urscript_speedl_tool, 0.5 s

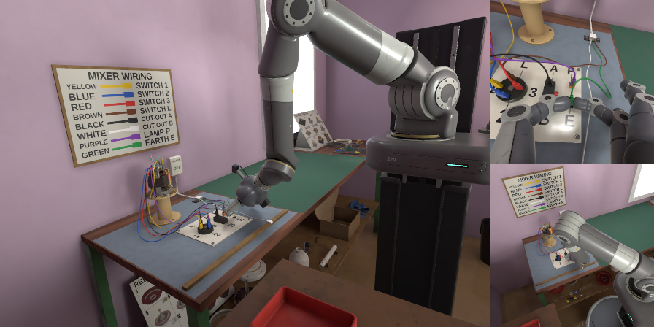R -69 385 886, -57 66 49, 58 -11 81, 3, tips 0 -15 158, 30 94 176, 0 11 160, -30 94 176. Base. Camera 424, -2 25 97, 100 7 0

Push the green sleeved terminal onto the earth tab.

speedl(in_tool([-0.007, -0.001, 0.007, 0.00, 0.00, 0.00]), a=5)
rq_move(255)
set_thumb([0.000, 0.000, 0.000])
set_index([0.000, 0.000, 0.000])
set_middle([0.000, 0.000, 0.000])
set_ring([0.000, 0.000, 0.000])
set_base([0.000, 0.000, 0.000])
